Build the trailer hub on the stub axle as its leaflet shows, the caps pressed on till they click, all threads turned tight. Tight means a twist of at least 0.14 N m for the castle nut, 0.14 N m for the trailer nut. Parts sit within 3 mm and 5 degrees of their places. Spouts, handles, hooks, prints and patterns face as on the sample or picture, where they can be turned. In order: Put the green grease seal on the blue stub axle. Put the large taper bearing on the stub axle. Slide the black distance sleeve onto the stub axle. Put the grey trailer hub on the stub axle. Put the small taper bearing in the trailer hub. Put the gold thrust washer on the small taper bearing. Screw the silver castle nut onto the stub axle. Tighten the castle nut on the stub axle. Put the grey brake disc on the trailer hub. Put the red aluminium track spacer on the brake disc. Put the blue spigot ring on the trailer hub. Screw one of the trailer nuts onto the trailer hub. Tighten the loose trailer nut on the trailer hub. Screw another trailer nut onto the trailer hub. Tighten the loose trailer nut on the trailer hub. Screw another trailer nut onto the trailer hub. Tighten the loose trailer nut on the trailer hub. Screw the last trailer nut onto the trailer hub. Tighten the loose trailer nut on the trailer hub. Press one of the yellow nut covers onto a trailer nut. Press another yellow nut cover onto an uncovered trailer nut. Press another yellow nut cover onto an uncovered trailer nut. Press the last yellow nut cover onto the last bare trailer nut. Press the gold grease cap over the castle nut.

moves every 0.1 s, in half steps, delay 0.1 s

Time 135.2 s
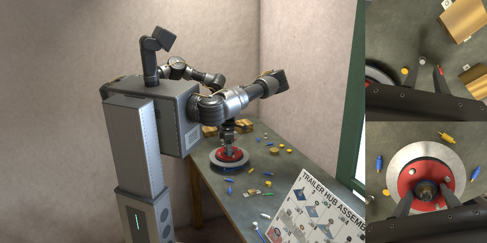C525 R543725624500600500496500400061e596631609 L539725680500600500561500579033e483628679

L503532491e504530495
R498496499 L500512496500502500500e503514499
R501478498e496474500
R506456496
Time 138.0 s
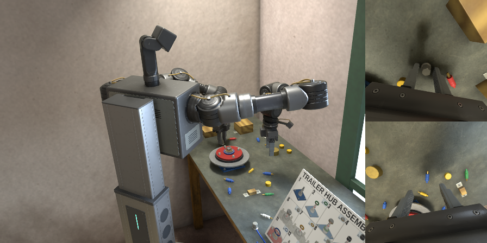C525 R588711594500600500496500400062e614623544 L539740677500600500564500577033e485641676

L500500500502500501477
hold
L501500498500500500500
hold
hold
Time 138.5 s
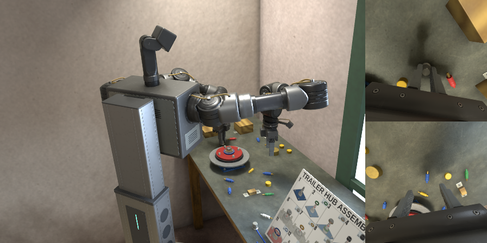C525 R588711594500600500496500400062e614623544 L539740677500600501564500577017e485641676

hold
L500500500500500500493
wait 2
R500496500 L500494500
R500482500e499480502 L500482500e497486503
R500464500e500464500 L499464502e497470503
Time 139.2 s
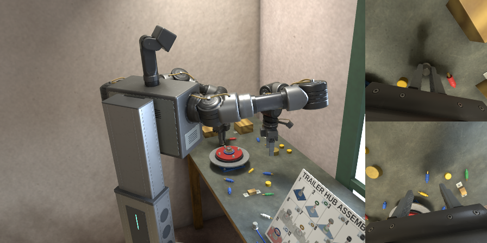C525 R588711594500600500496500400062e614623544 L539740677500600500564500577017e485641676

R497450501e500452500 L497450501e499454504
R498452499e500456500 L498450499e499454504
R498458499e500462500 L498458499e499460502
R500462500e500464500 L500464500e499464497
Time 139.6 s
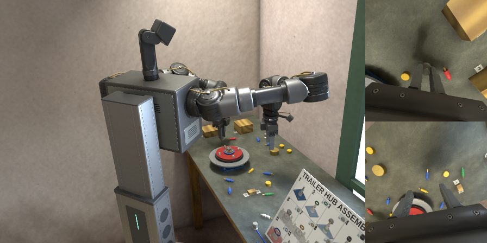C525 R588702594500600500496500400062e614614544 L539731677500600500564500577017e484633677

R500470500e501464503 L500470500e501466496
R500484500e501476503
hold
hold
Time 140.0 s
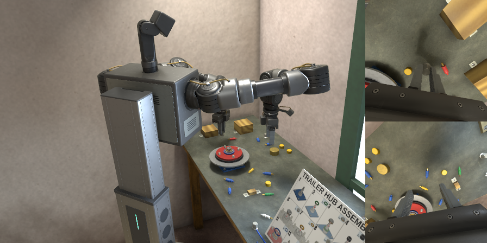C525 R588696594500600500496500400062e614607544 L539725677500600500564500577017e485626676

hold
hold
hold
R491484507 L481480493
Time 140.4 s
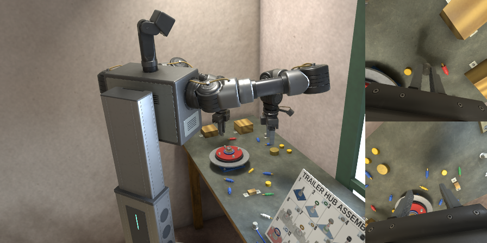C525 R588696594500600500496500400062e614607544 L539725677500600500564500577017e485627676

R482466519e497468526 L461462485
R470444534e493444542 L437438479
R463430542e488434549 L419426472
R459422547e480420554 L410416467
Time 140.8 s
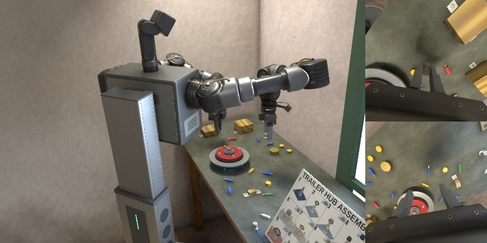C525 R585690598500600500496500400062e614601549 L532719674500600501564499577017e479620684

R461424543e476422549 L414418466
R468440533e478440537 L431434472
R479458522 L449454481
R491478512 L474476488
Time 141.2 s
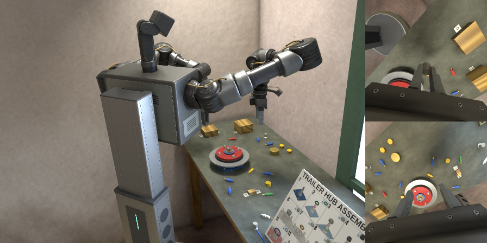C525 R577675606500600500496500400062e609587559 L515703668501600501564499577017e466608694

hold
hold
L500500500
hold
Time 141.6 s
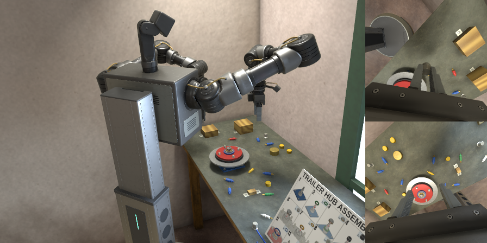C525 R576672608500600500496500400062e608584560 L512699667500600500564500577017e464606695

B500500499
B500500496
B500500492
B500500487
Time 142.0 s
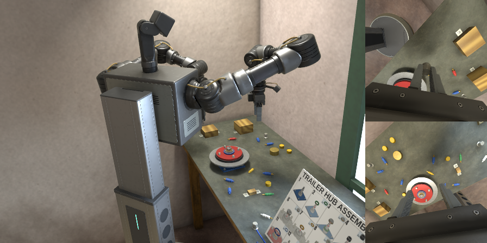C525 R576672607500600500496500400062e608585559 L512699667500600500565500576017e465606695

B500500482
B500500478
B500500474
L501500498 B500500470
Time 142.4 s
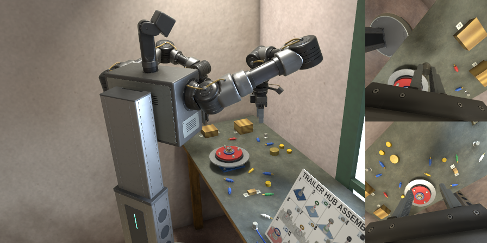C525 R578672601500600500491500400062e608585552 L517700664500600500568500573017e471606695

B500500465
R499500498 B500500461
B500500457
B500500454
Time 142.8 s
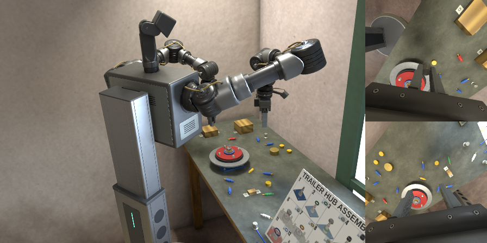C525 R580672589500600500481500402062e605585537 L526700657500600500575500566017e484606692

B500500450
B500500447
R500500498 L500498498 B500500443
B500500439
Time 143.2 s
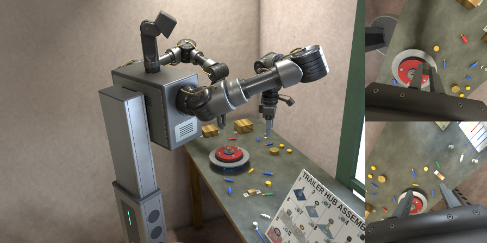C525 R582672570500600500467500406062e599585515 L538700646500600500584500554017e501606687

B500500436
R500500498500502500500 B500500433
B500500430
B500500427
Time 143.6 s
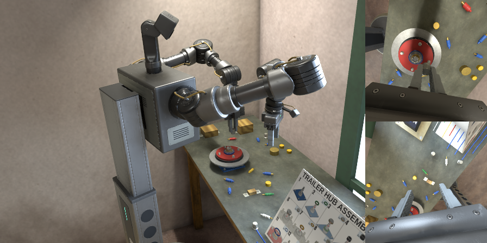C525 R580672546500600500449500414062e586585489 L551699628500600500593500537017e522606676

R498498500 B500500425
B500500423
B500500421
B500500419
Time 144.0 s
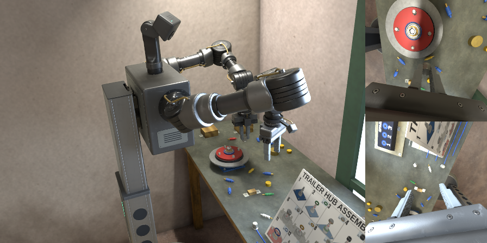C525 R571672520500600500431500428062e564585462 L562700606500600500599500516017e544606659

B500500417
B500500416
B500500414
B500500413
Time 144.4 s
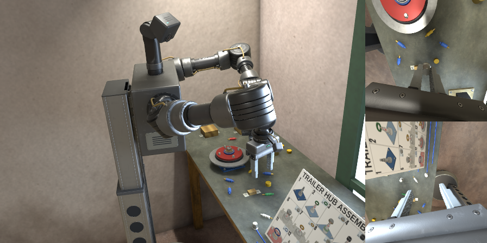C525 R556672493500600500416500447062e535585439 L568700579500600500600500491017e563606634

B500500412
B500500411
B500500411
B500500411
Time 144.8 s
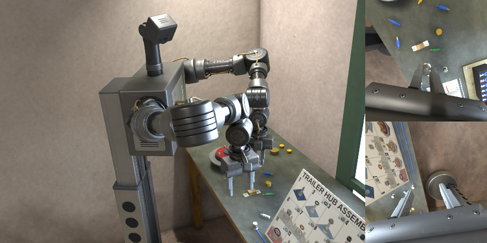C525 R532672470500600500405500470062e498585423 L566700549500600500594500466017e576606604

B500500412
L500500500 B500500411
B500500412
B500500413
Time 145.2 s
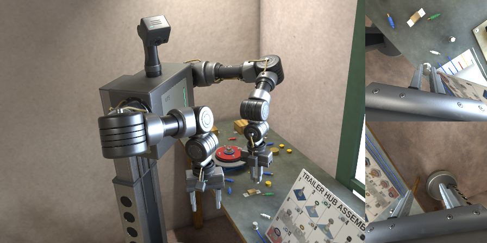C525 R503672453500600500400500496062e458585417 L557700521500600500582500442017e581606571

B500500414
L499498502 B500500414
B500500416
B500500418
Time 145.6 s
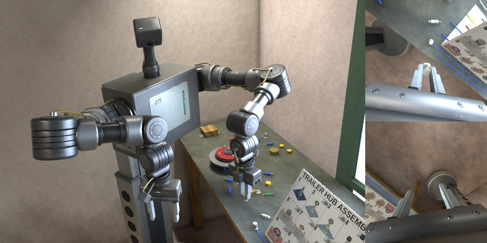C525 R472672445500600500403500522062e419585421 L541700497500600500564500423017e577606539

B500500419
B500500422
B500500425
B500500426
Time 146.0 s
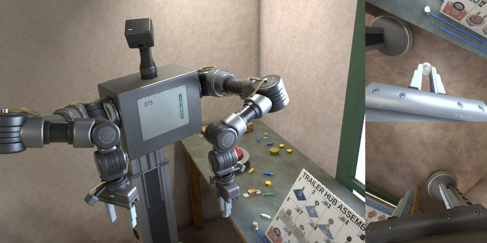C525 R441672445500600500411500545062e384585434 L521699479500600500544500410017e566606511

B500500429
B500500431
B500500434
B500500437
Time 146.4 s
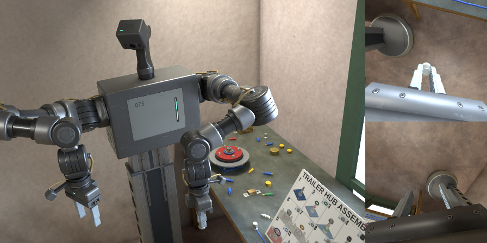C525 R415672451500600500422500563062e357585453 L500699467500600500524500403017e551606489

B500500441
B500500445
L503500501 B500500449
B500500451
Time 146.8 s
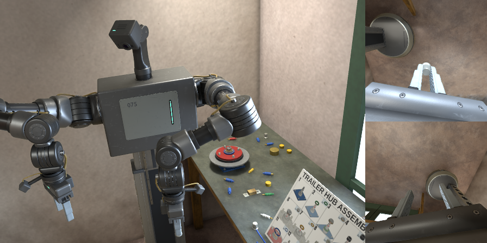C525 R394672460500600500435500576062e338585472 L481699461500600500506500400017e535606473

R502500499 B500500455
B500500459
B500500464
B500500468
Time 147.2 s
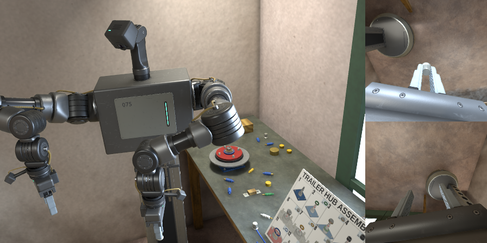C525 R380672469500600500446500584062e326585489 L466700458500600500492500400017e522606463

B500500472
B500500476
B500500480
R503500500 L503500500 B500500485
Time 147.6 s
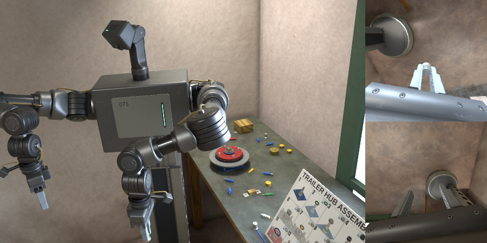C525 R371672476500600500453500588062e319585501 L456700458500600500484500401017e512606458

R504500499500498500500 B500500489
B500500494
R502498499 B499500498
B492500504
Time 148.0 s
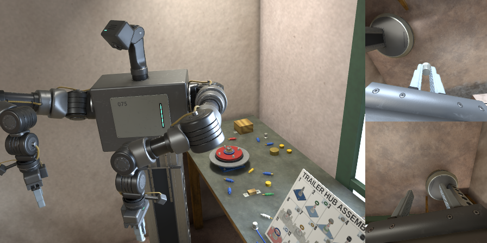C525 R369672479500600500455500590062e317585505 L453700458500600500480500402017e508606456

B481500512
B468499519
B457499526
L505494509 B448498530
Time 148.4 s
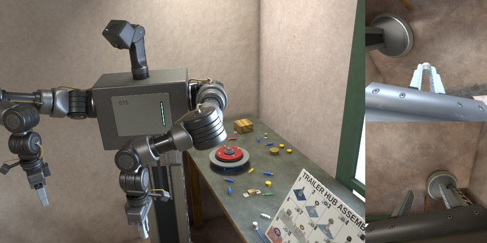C525 R371673482500600501453499588062e319585509 L456700464500600501483501401017e512606465

B441498534
R501500502 B437498535
R500500500 B435498536
B435498537
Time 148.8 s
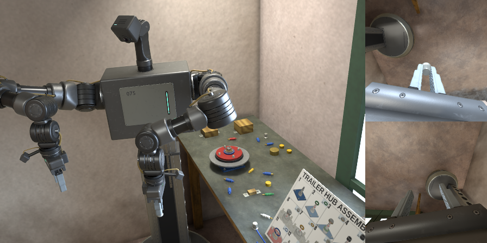C525 R381672500500600500444500583062e326585520 L467700490500600500493500400017e522606495

B436498536
B442498533
B451498529
B460499522
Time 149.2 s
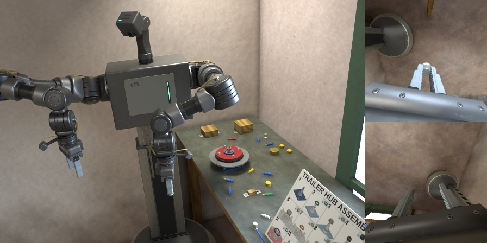C525 R389672520500600500436500577062e332585533 L475699519500600500504500400017e530606530

B471499514
R497504495 L497502495 B483499509
hold
R500502496
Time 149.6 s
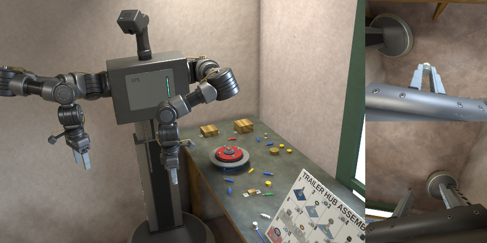C525 R391672530500600500432500573062e334585540 L478699533500600500509499400017e532606547

hold
hold
hold
hold
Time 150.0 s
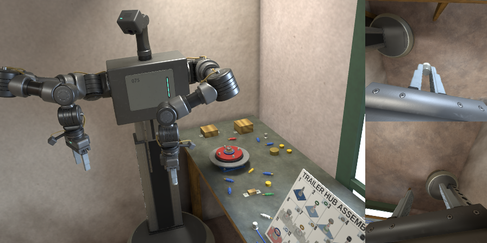C525 R391672529500600500432500573062e334585540 L478700533500600500509500400017e532606547

hold
hold
B500500500
B500500503
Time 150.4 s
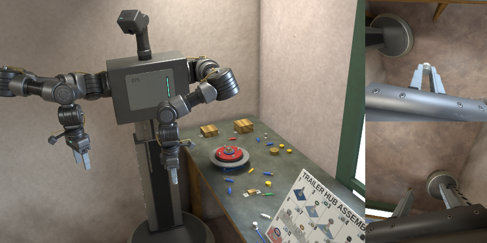C525 R391672529500600500432500573062e334585540 L478699533500600500509500400017e532606547

B501500511
B501500521
B502500531
R506500498 B502500540
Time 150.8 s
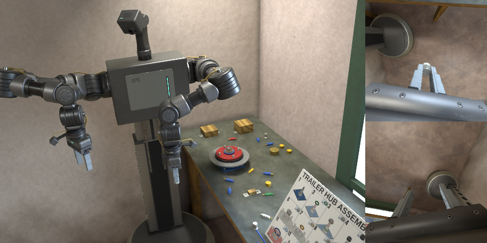C525 R394672528500600500430500571062e337585536 L481699534500600500512500401017e535606549

L504500500 B503500548
B503500556
B504500562
B504500569
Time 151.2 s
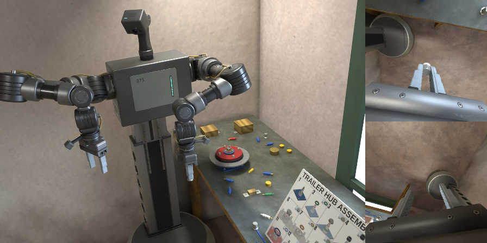C525 R411672520500600500421500561062e353585521 L496699538500600500525500403017e547606561

L502500502 B505500573
R502498502 B505500578
B505500581
B505500582
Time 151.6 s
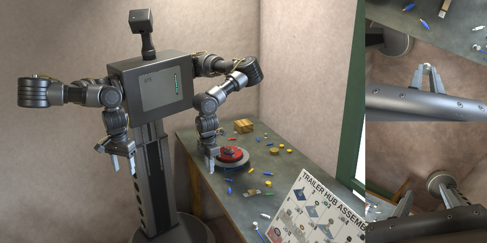C525 R439672513500600500410500543062e382585502 L518699549500600500545500411017e563606582

R500500502 B506500583
B506500584
B505500583
B505500580
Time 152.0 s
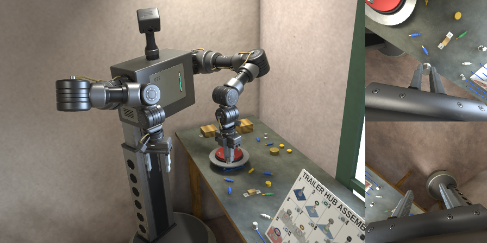C525 R471672512500600500402500519062e419585488 L539699566500600500566500424017e575606609

B505500576
B505500572
B504500565
B504500558
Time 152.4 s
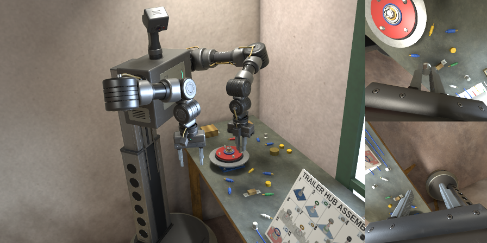C525 R500672519500600500400500497062e455585483 L554700587500600500581500441017e579606636

B503500551
L498498499 B503500543
B503500534
B502500524
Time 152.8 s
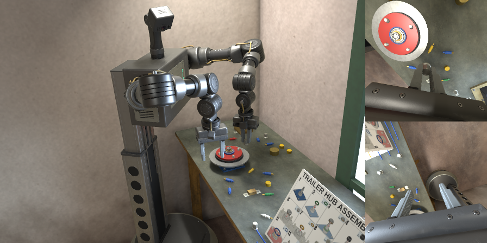C525 R519672527500600500402500481062e480585484 L562700603500600500589500455017e579606656

R497500498 L499500497 B501500516
hold
L497498498
hold
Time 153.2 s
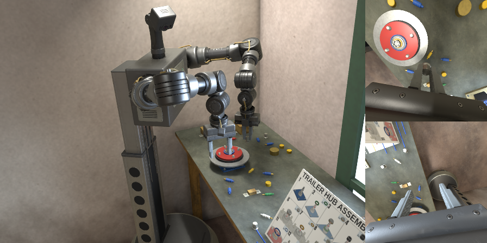C525 R525672530500600500403500476062e488585486 L564700608500600500591500459017e578606662

hold
hold
hold
R517516500500490500472 L487506515500492500500
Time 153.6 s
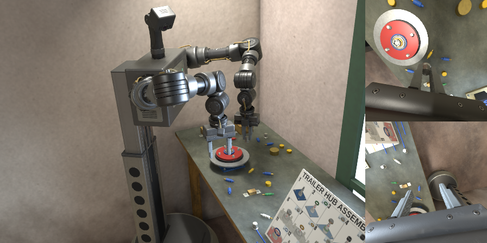C525 R525672530500600500403500476062e488585486 L564699607500600500591500459017e578606661

R537536500500480500500 L472514531500482500500
R563558499500466500500 L457526552500468500500e509506524
R580574499500452500500 L446534570499456502500e510506530
R590582499500444500500 L435538579499448502500e512522531
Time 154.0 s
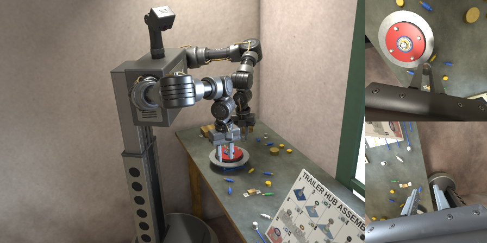C525 R532679530500600500407500463034e494589487 L558702613501600500596499471017e579608664

R591586497498440499500 L431542581500444503500e509536524
R591586497500438497500 L433544577502448501500e507546515
R591586497500436497500 L441544571502452501500
R591586497501436498500 L456540550502466501500
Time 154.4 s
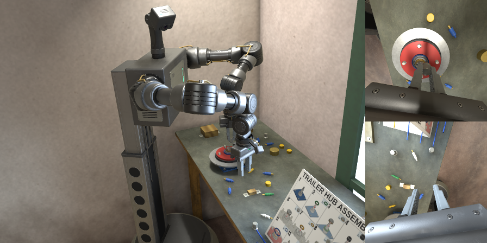C525 R550696530499600500430499429034e510599494 L545711629500600500600500508017e581614669

R593586499501436498500 L473534530500480500500
R594586497500436497500 L488522513500492500500
R594586497500438497500e563570563 L496508505
R591582497500442497500e559578565
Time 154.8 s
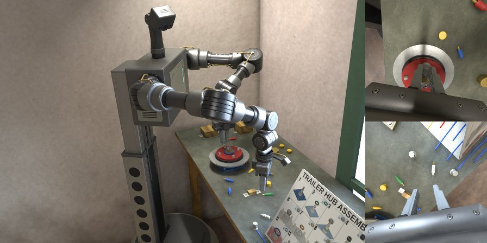C525 R569714529499600500468500405034e525610504 L539718637500600500597500525017e582622670

R587580500500448497500e551582572
R570562499500462497500e541570565
R547546500498476499500e528558553
R526522499
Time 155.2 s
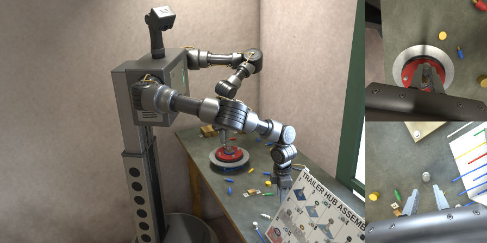C525 R586730529499600500504500400034e536626519 L539718637500600500597500525017e582622670

R510508500
R503498500501500498500
hold
hold
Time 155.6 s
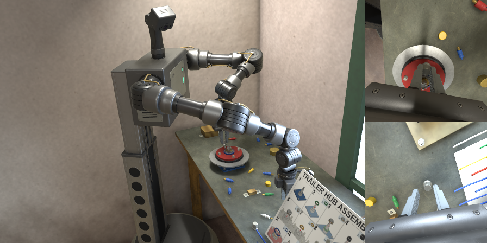C525 R589733529500600500508500400034e537630523 L539718637500600500597500525017e582622670

R500500500 L503502500
L503508500
L500516500
L500522500500508500500
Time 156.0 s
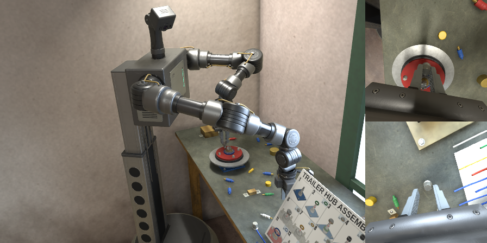C525 R589733529500600500509500400034e537630523 L539719637500600500597500525017e582623671

L500516500500548500500
L499506502500594500500
L500502500500620500500e498498496
L500502500500624500500
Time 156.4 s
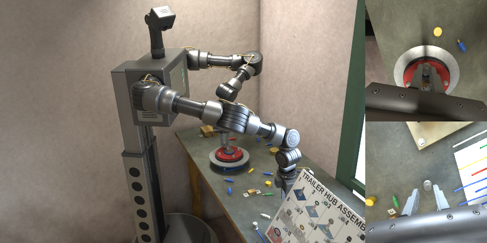C525 R589733529500600500508500400034e537630523 L539721637500600500600500492017e581625671

L500502500500624500500e500496497
L499504502500624500500
L500504500500626500500e500498497
L500504500500626500500
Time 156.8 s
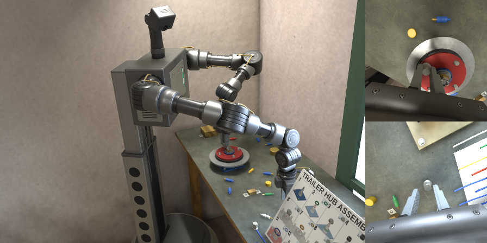C525 R589733529500600500508500400034e537630523 L539721637501600500557500418017e581624670

L500504500502626501500
L500504500502626501500e500498497
L499504502500626500500
L499504502502624501500e498494493
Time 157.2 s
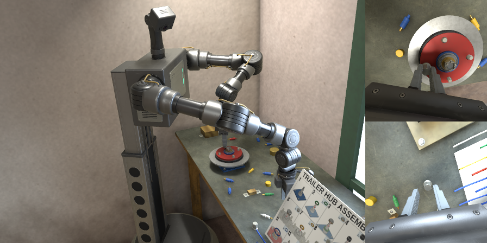C525 R589733529500600500508500400034e537630523 L539721636500600500472500404017e581624669

L499504502502626501500
L499504502502624501500
L499504502502626501500
L499504502502626501500e501494496
